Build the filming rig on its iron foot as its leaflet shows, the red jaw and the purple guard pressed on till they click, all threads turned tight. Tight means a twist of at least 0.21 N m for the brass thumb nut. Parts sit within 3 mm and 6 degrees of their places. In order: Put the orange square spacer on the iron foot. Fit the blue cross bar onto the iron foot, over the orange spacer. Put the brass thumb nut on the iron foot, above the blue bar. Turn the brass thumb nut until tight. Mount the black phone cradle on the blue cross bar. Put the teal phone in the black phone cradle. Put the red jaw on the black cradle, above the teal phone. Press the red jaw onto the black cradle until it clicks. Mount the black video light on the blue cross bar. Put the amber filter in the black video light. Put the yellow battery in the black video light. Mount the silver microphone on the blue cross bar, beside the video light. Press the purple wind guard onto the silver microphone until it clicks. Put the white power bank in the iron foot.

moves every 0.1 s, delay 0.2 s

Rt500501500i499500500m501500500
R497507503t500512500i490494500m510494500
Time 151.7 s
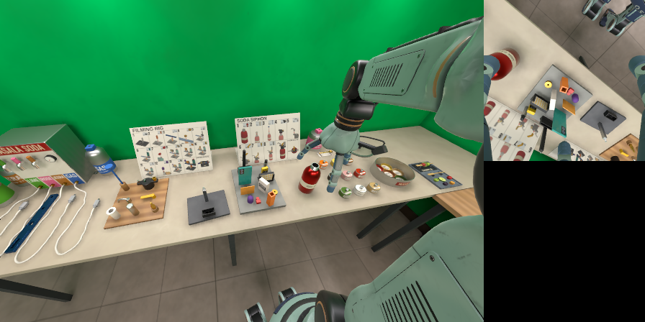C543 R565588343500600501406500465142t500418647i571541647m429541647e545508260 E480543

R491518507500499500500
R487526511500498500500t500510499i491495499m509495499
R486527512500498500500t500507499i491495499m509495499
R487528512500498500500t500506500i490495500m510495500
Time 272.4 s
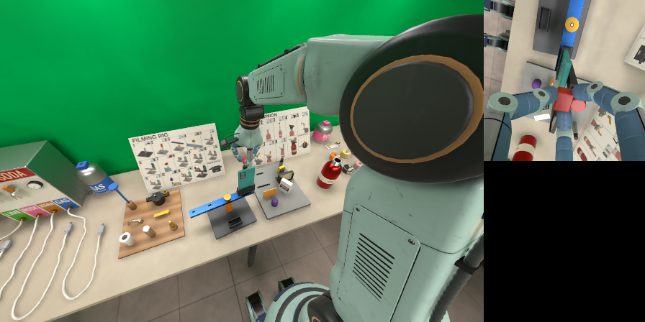C546 R504607357494600497485502599020t500484645i517509646m484509646e539514284 E481546

hold
R502505500
R503509500501501500500
R502509500
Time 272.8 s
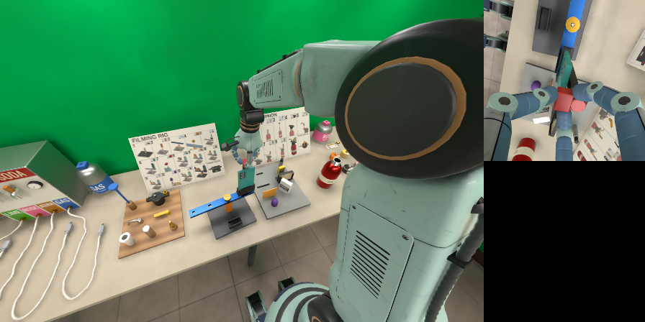C546 R504607358493600498485501599020t500484645i517509646m484509646e539514285 E481546

R501506500
R500503500500500499500
R500501500
Rt500508496i487495494m512494494
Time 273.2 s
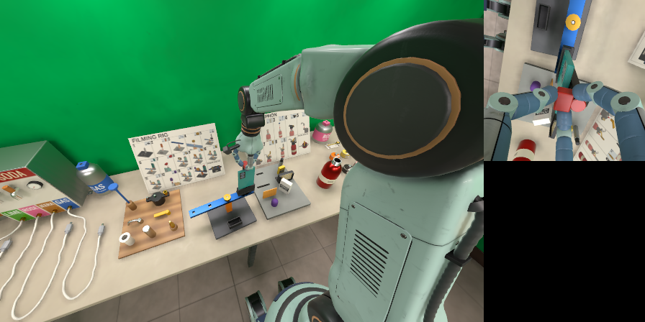C546 R505611358494600498486501599020t500484645i517509646m484509646e538514285 E481546

hold
hold
R500502500501500500500
R500504500
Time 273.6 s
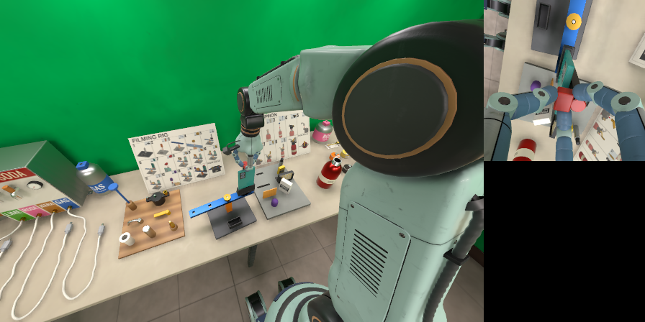C546 R505611357494600498486501599020t500484645i517509646m484509646e538514285 E481546

hold
hold
Rt500509496i486493493m514493493
Rt500508497i487494494m512494494
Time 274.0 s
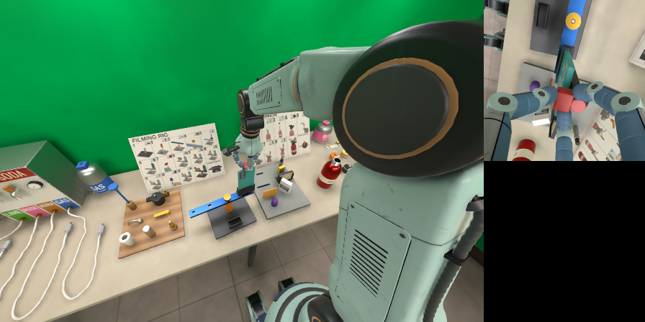C546 R505612358494600499486500599020t500484645i517509646m484509646e538514285 E481546

Rt500506498i490496496m509496496
Rt500502499i497499499m503499499
Rt500499500i501501500m499501500
R500501500t500497500i502502500m497501500
Rt500495500i504502500m496502500
Rt500492500i506504500m494504500
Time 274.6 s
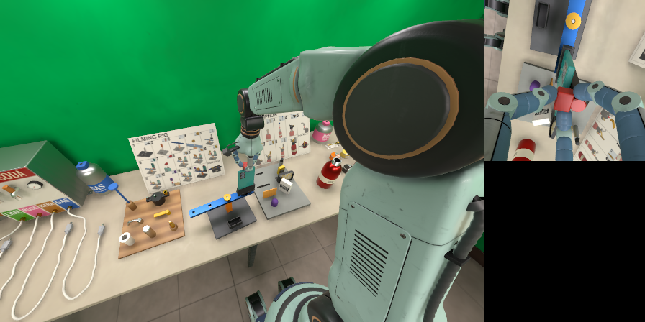C546 R505612357494600499486500599024t500482646i519510646m482510646e538514285 E481546

Rm496503500
Rt500495500i502502500
hold
Rt500499501m499500501
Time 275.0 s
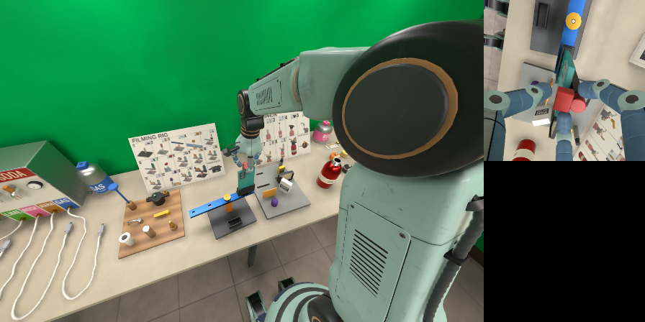C546 R505612357494600499486500599037t500474646i524514646m477513646e538514285 E481546

hold
hold
hold
R500492500
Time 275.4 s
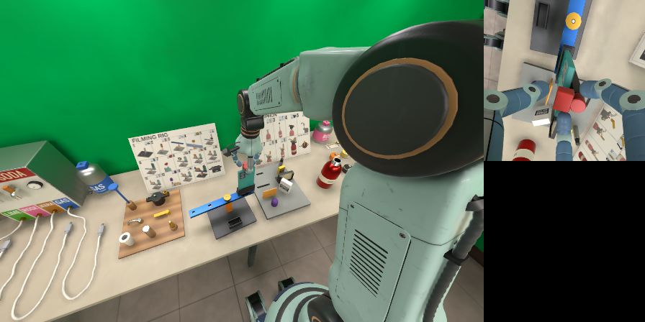C546 R505612357494600499486500599039t500473647i524514646m476513647e538514285 E481546

R500485500500501500500
R500488501500506499500
R499495502500511499500
R498499503500514499500
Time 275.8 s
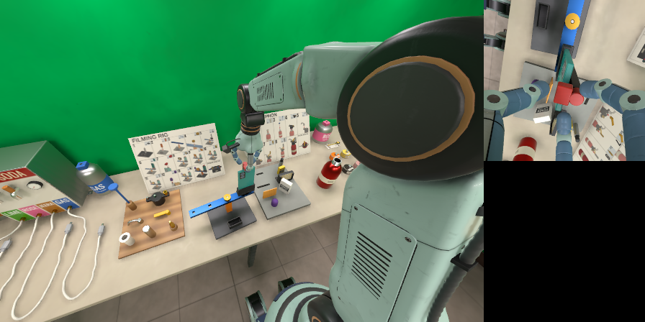C546 R505607358495600500492500600039t500473647i524514646m476513647e539514284 E481546

R498500502500515499500
R499500502500515499500
R499500502500514499500
R498501502500514498500
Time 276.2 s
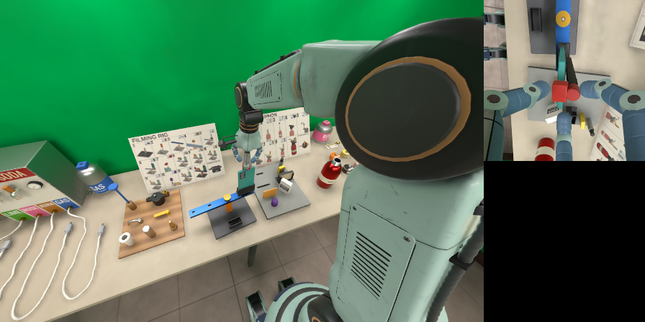C546 R504607359496600500514500599039t500473647i524514646m476513647e538514284 E481546

R498501502500514498500
R499500502500514499500
R499500502500515499500
R499500503500515499500
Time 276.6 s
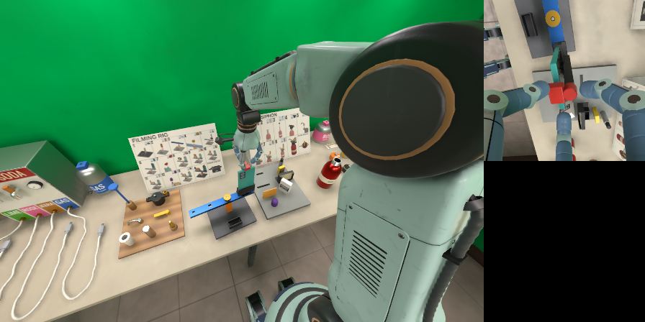C546 R503608359498600501532500595039t500473647i524514646m476513647e538514285 E481546

R499500503500514499500
R499500502500514499500
R499501502500514499500
R499500502500509500500
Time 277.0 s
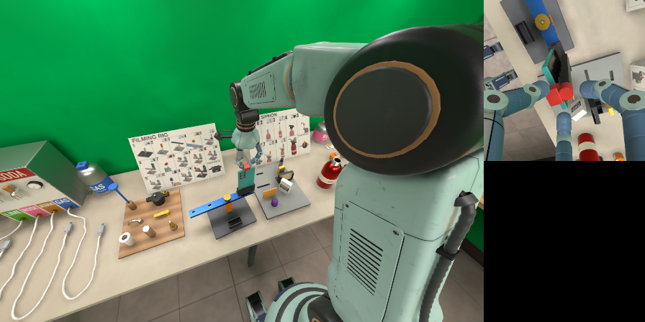C546 R503608360500600501552500585039t500473647i524514646m476513647e537515286 E481546

R499500501
hold
Rt500506500i497498501m505497500
hold
Rt500506499i496498500m505497499
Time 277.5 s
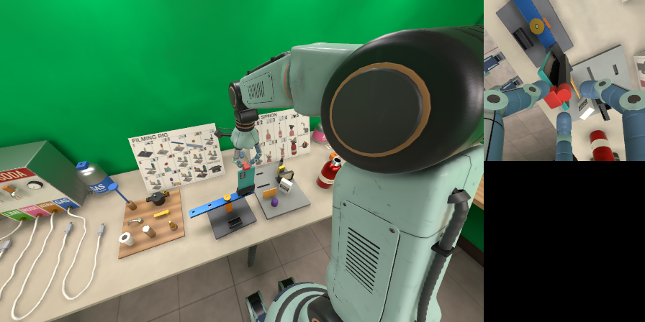C546 R503608361500600500559500581037t500474647i523514646m477513647e537515287 E481546

Rt500506500i495497500m506497500
Rt500505500i495497500
Rt500505500i495497500m505498500
Rt500505500i495497500m505497500
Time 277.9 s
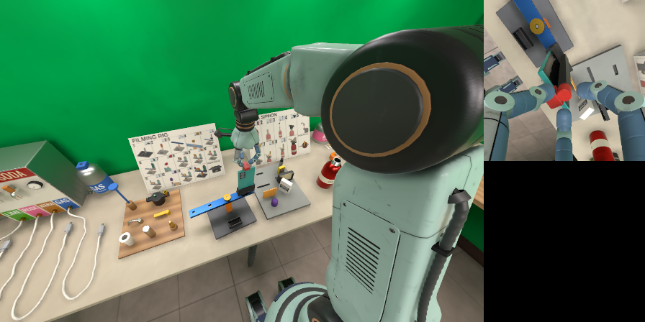C546 R503608361500600501559500581024t500481647i519511647m483510647e537515287 E481546

Rt500505500i495497500m505497500
Rt500505500i495497500m505497500
Rt500505500i495497500m505497500
Rt500505500i495497500m505497500
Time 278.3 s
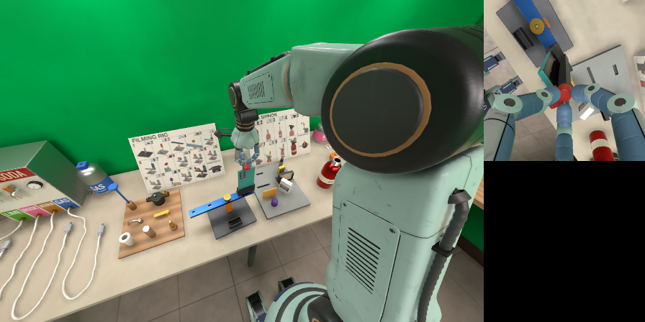C546 R503608361500600501559500581011t500488647i513508647m488507647e537515287 E481546

Rt500505500i495497500m506497500
Rt500505499i494497499m505497499
R500503500t500505498i494496497m507496496
R500505500t500505498i494496497
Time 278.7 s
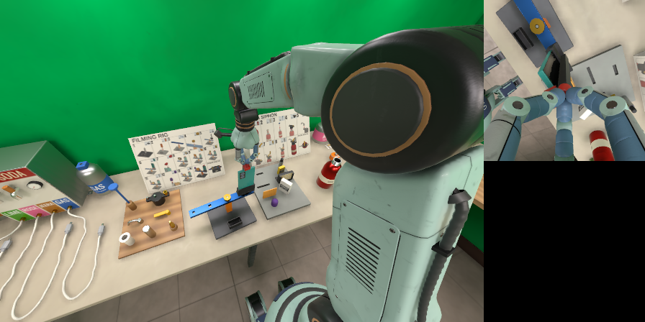C546 R503608361500600501559500581001t500493647i508505648m493504648e537515287 E481546

R500507500i494496496m506496496
R500510499t500507496i491495495m509494495
R501512499
R500515500
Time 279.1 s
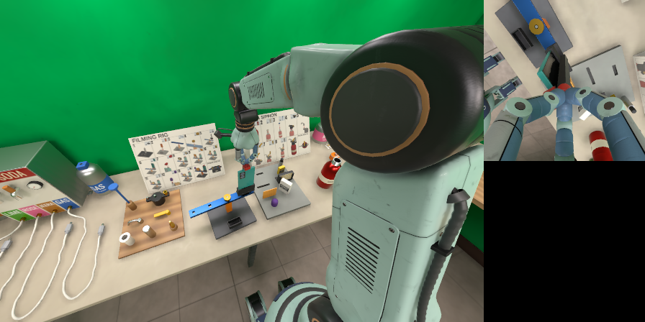C545 R502608361500600501559499581000t500494647i508504647m494504647e536515287 E481546

R500516499t500507497
R500519499
hold
R500519499498500499500
